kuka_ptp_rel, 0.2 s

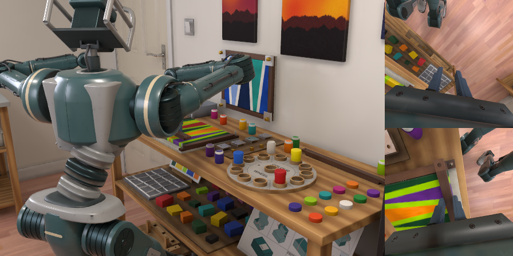R joints 105 27 -104 108 101 -80 19, 405 -66 70, 0 -1 -100, -86 52 0, 19. L joints 113 74 -99 126 103 -97 52, 347 299 123, 0 0 -100, 1 100 0, 30. Torso joints 261. Base. Camera -944 -795 541, 86 42 -29, 43 -90 -3

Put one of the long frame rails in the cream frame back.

R: PTP_REL {A1 -0.06, A2 -1.46, A3 0.02, A4 1.52, A5 -0.37, A6 0.14, A7 3.44}
R: GRIP(0.0)
L: PTP_REL {A1 -0.01, A2 -0.05, A3 -0.01, A4 -0.03, A5 0.00, A6 0.00, A7 0.02}
